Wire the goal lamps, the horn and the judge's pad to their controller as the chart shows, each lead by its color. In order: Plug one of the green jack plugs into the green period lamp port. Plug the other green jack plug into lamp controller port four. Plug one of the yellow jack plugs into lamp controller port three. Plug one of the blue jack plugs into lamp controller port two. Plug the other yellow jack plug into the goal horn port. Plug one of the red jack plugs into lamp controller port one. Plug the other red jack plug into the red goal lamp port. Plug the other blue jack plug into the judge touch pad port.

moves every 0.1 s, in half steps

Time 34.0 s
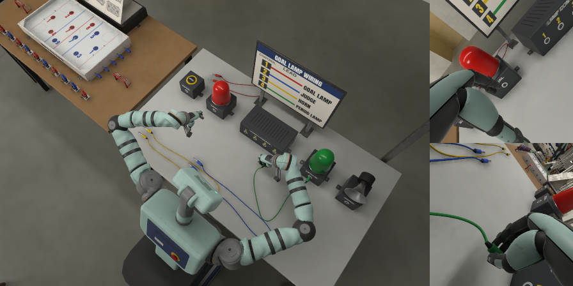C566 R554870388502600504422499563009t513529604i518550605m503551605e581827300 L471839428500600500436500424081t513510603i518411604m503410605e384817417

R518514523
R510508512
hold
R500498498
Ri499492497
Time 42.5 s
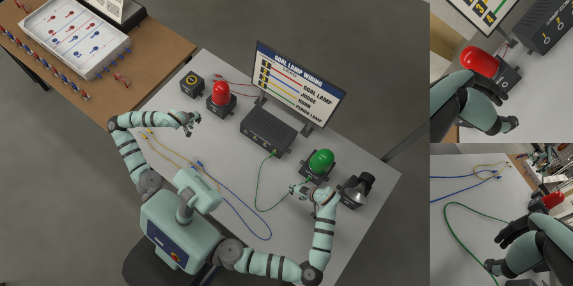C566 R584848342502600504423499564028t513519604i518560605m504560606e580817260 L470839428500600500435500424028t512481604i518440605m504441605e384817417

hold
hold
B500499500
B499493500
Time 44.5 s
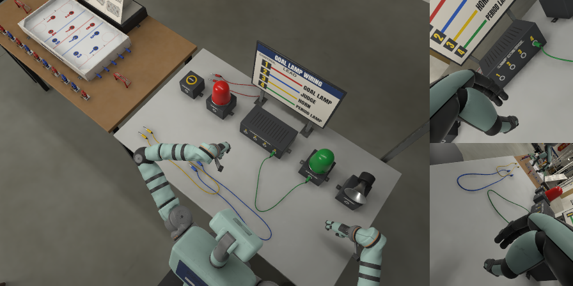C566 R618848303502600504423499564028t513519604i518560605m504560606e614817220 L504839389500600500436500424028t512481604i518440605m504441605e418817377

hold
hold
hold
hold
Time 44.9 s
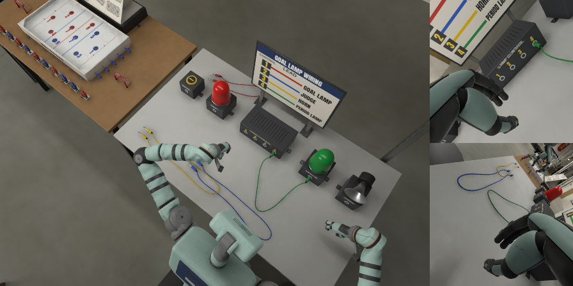C566 R618848303502600504423499564028t513519604i518560605m504560606e614817220 L504839389500600500436500424028t512481604i518440605m504441605e418817377

L499498504500502500500
L498496512500504500500
L495496519498506502500e507518509
L493498529498508502500e506526511
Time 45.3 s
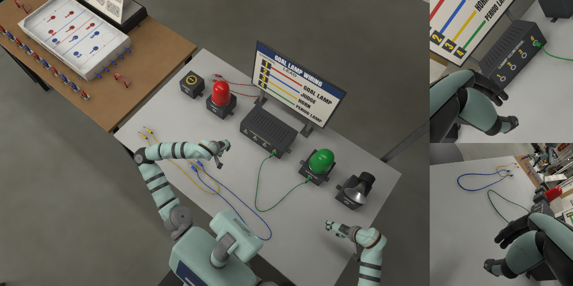C566 R618848303502600504423499564028t513519604i518560605m504560606e614817220 L504838392499600499433498426028t512481604i518440605m504441605e418818378

L489502541496510499500e503530509
L484504548496510499500e501534508
L476506557496510499500e499538508
L464510565496510497500e493542505
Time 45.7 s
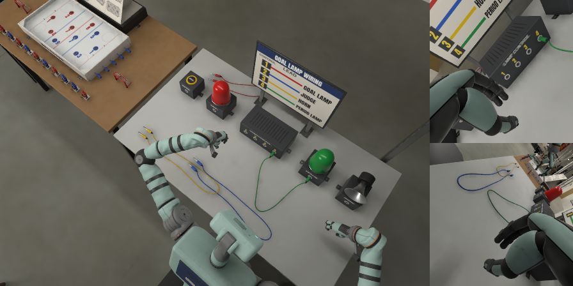C566 R618848303502600504423499564028t513519604i518560605m504560606e614817220 L500840404500600495427496432028t512481604i518440605m504441605e416825379

Re501500504 L451516573496508497500e486546500
Re501500504 L434522578498508498500e481548495
L417530581498506498500e475550490
L399534582501502496500
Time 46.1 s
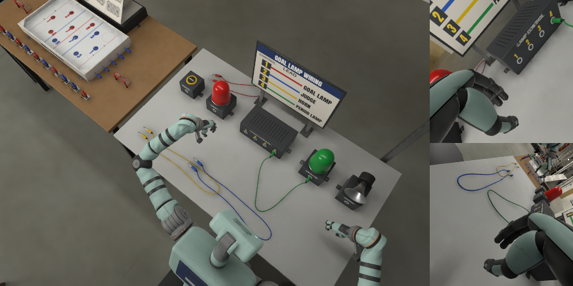C566 R618848303502600504423499564028t513519604i518560605m504560606e614817220 L485846422502600493423497436028t512481604i518440605m504441605e411835377

L381538577
L366540568502496500500e464534473
L356540558504494501500e457518466
L348536545508494503500e456512462
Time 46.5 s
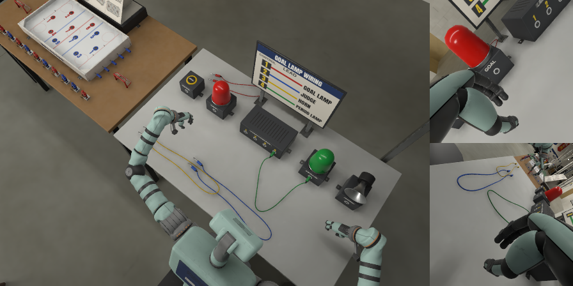C566 R618848303502600504423499564028t513519604i518560605m504560606e614817220 L455855437505600495425500434028t512481604i518440605m504441605e402843370

L347530530507492505500e460508463
L351522519507490507500e464502463
L361518508508490510500e467498466
L378510501508492510500e471490469
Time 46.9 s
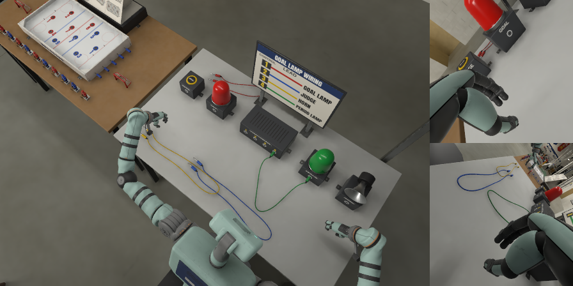C566 R618848303502600504423499564028t513519604i518560605m504560606e614817220 L422861442502600501430502429028t512481604i518440605m504441605e393845361

L397504494507494509500e478492474
L420500492505494507500e483492479
L446498493503496507500e490490488
L472498495501498504500
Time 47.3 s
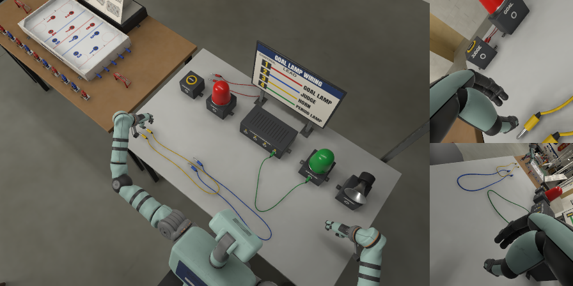C566 R618848303502600504423499564028t513519604i518560605m504560606e614817220 L407861441497600504432501427028t512481604i518440605m504441605e389844356

L490496496
hold
hold
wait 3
L503496496
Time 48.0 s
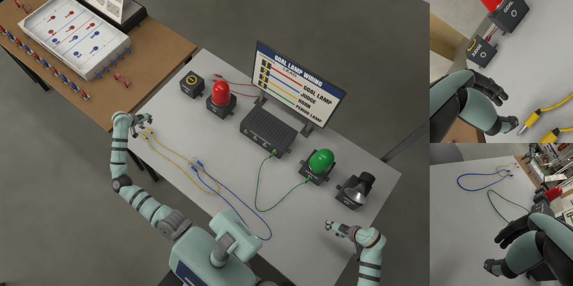C566 R618848303502600504423499564028t513519604i518560605m504560606e614817220 L406861441497600504432501427028t512481604i518440605m504441605e388844356

hold
hold
L500498498
L500510498500498500500
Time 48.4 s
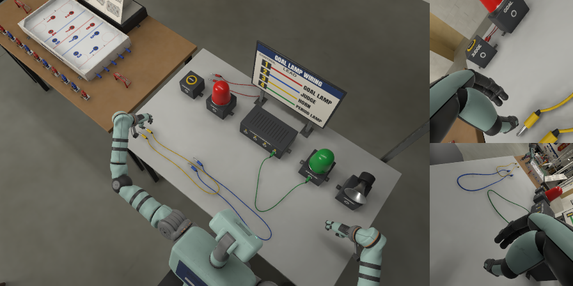C566 R618848303502600504423499564028t513519604i518560605m504560606e614817220 L406862441497600504432501426028t512481604i518440605m504441605e388844356

L500524498500494500500
L500538498500494500500
L500546498502492500500
L498546498502492500500
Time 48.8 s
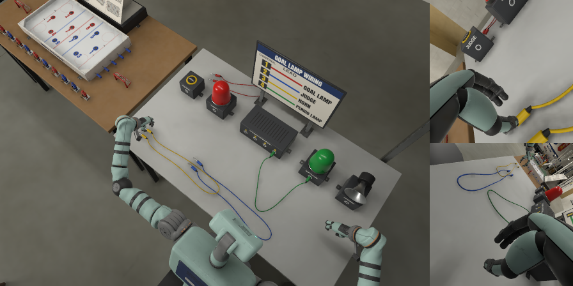C566 R618848303502600504423499564028t513519604i518560605m504560606e614817220 L406871441496600504437501423028t512481604i518440605m504441605e387849354

L498542498500494500500
L501536496
L501528496
L498520498
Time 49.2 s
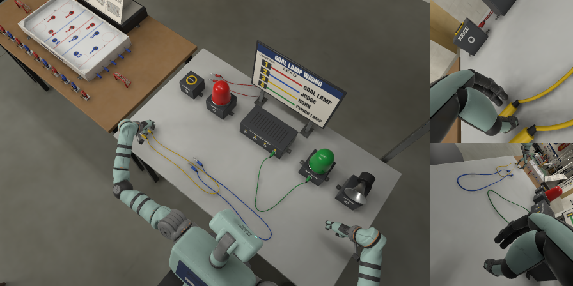C566 R618848303502600504423499564028t513519604i518560605m504560606e614817220 L406879441496600504438501422028t512481604i518440605m504441605e387853352

L500512498
L500506498
hold
hold
hold
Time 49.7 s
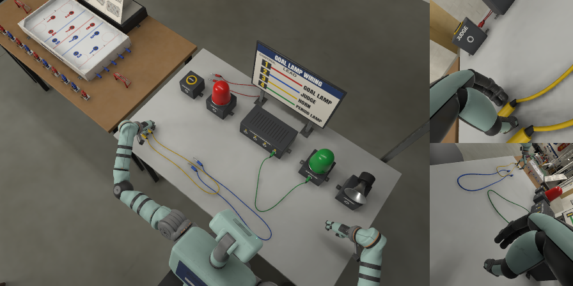C566 R618848303502600504423499564028t513519604i518560605m504560606e614817220 L407881441497600504438501422028t512481604i517441605m504441605e387854352

Lt501495500i500505500m500505500
Lt501489500i500510500m500510500
Lt501495500i500503500m500501500
Lt501491498i500507498m500502499
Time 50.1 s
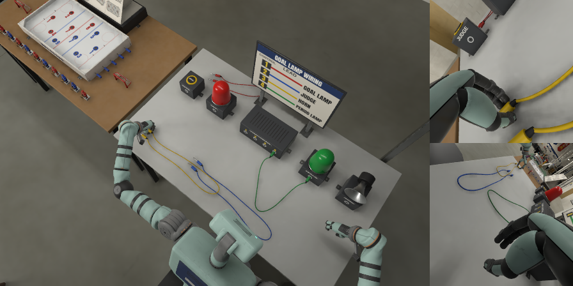C566 R618848303502600504423499564028t513519604i518560605m504560606e614817220 L407880441497600504438501422015t513474604i517445606m504447605e387854352

Lt501487496i500510496m500504498
Li500510497
Lm500504499
hold
hold
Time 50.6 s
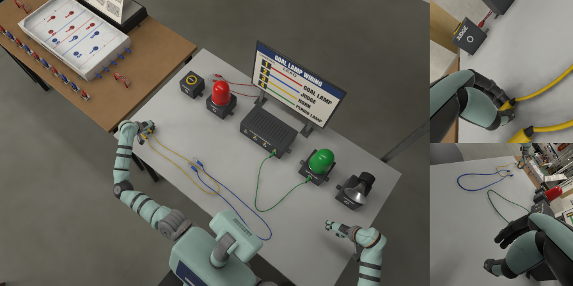C566 R618848303502600504423499564028t513519604i518560605m504560606e614817220 L407881441497600504438501422010t513470603i518448604m503448604e387855352

L499480496
L501456496500502500500
L518436491500510500500
L538428482500522500500
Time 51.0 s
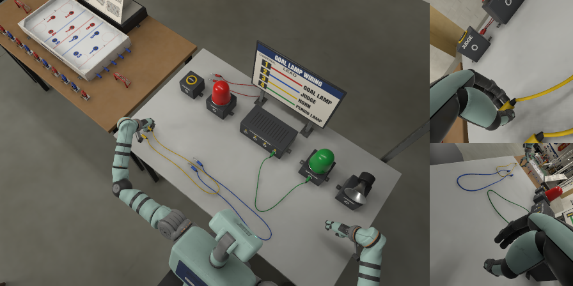C566 R618848303502600504423499564028t513519604i518560605m504560606e614817220 L409871440497600504434501425010t513470603i518449604m503448604e387850353

L564442472500528500500
L583466466500530500500
L592484461500530500500
L592492459498532500500
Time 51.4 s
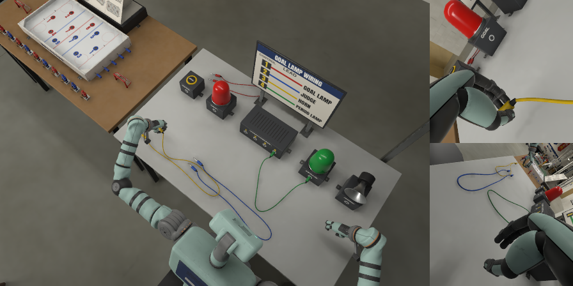C566 R618848303502600504423499564028t513519604i518560605m504560606e614817220 L427865433497600505419500442010t513470603i518449604m503448604e387847354

L594496462498532498500
L594498462498532498500
L594498460500532498500
L594496460500532498500
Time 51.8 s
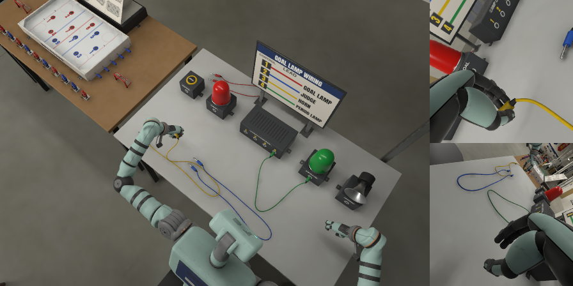C566 R618848303502600504423499564028t513519604i518560605m504560606e614817220 L448865424498600506407500463010t513470603i518449604m503448604e389846357

L594496460498532500500
L594498460498532498500
L594498462500530498500
L594496462500530498500
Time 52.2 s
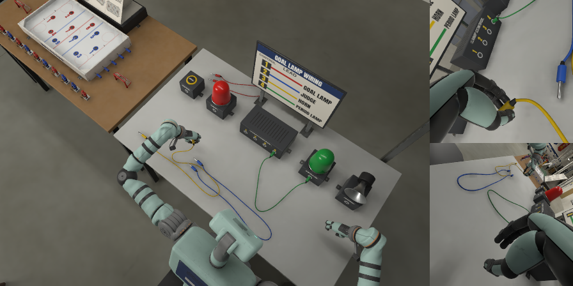C566 R618848303502600504423499564028t513519604i518560605m504560606e614817220 L469865416499600506401499486010t513470603i518449604m503448604e394840363

L596496460498532498500
L592498461498532498500
L575498468500526498500
L553496475501518496500e533456518
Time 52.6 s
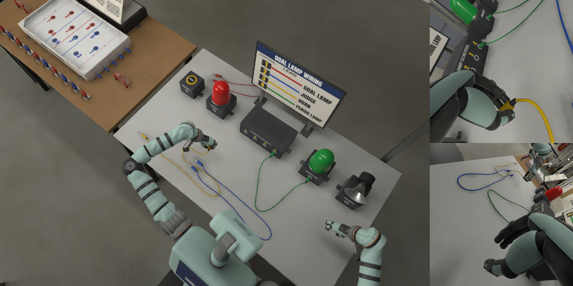C566 R618848303502600504423499564028t513519604i518560605m504560606e614817220 L487865409499600505400499507010t513470603i518449604m503448604e403825369

L545494477501514496500e526518527
L553496477500518498500e535560543
L572498470500526498500
L590498463500530498500
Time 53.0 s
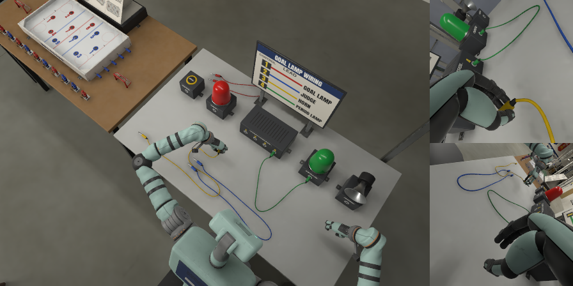C566 R618848303502600504423499564028t513519604i518560605m504560606e614817220 L501865403501600505403500524010t513470603i518449604m503448604e412834377

L596496460500530498500
L594496460500530498500
L592496461500532498500
L593500467500532498500
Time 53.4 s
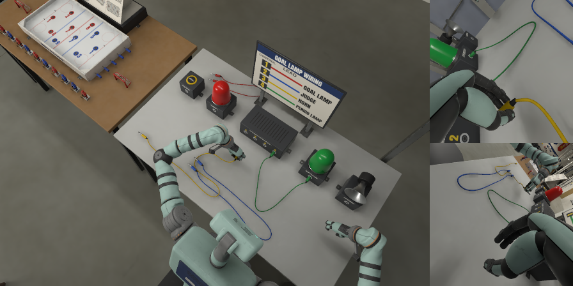C566 R618848303502600504423499564028t513519604i518560605m504560606e614817220 L522865395502600504411500546010t513470603i518449604m503448604e432844387

L595506480500530498500
L590512497500528500500
L573518515500522498500
L554522528500514498500
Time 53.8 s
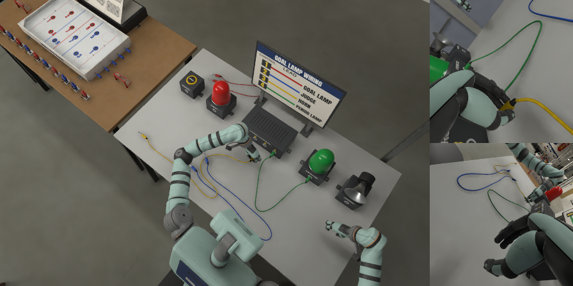C566 R618848303502600504423499564028t513519604i518560605m504560606e614817220 L541869395503600503422500563010t513470603i518449604m503448604e456848390

L533518530500506498500
L516514523
L504506513
hold
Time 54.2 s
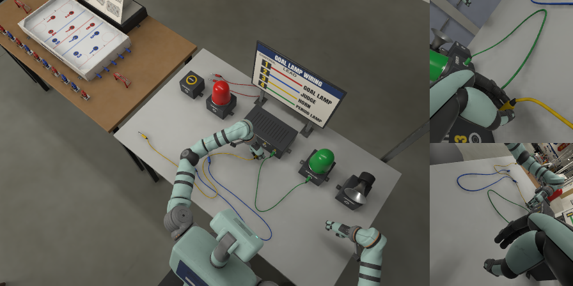C566 R618848303502600504423499564028t513519604i518560605m504560606e614817220 L545872399503600503423501564010t513470603i518449604m503448604e463849389

hold
hold
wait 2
L496498501
hold
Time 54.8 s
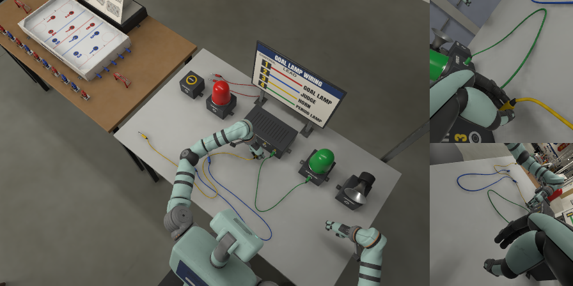C566 R618848303502600504423499564028t513519604i518560605m504560606e614817220 L545872400503600503423501564010t513470603i518449604m503448604e463850389

L496496499t502490497m500504499
hold
hold
hold
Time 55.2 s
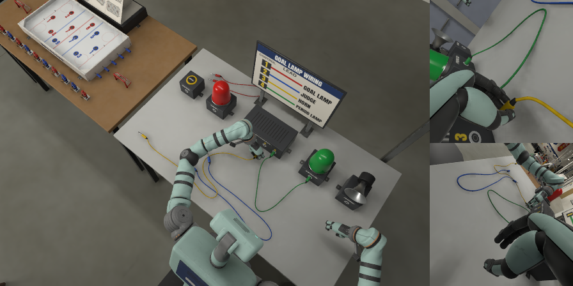C566 R618848303502600504423499564028t513519604i518560605m504560606e614817220 L544872400503600503423501564010t514470604i518449604m503448605e462850389

L500496500
L505494507
L510494512502500498500
L512494512
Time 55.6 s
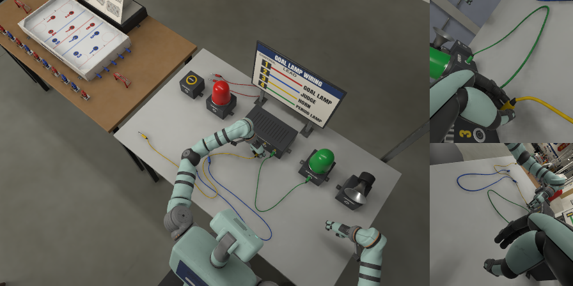C566 R618848303502600504423499564028t513519604i518560605m504560606e614817220 L546872401504600504423501564010t514470604i518449604m503448605e464849389

L510492512
L507494509
L505496505
L503496505
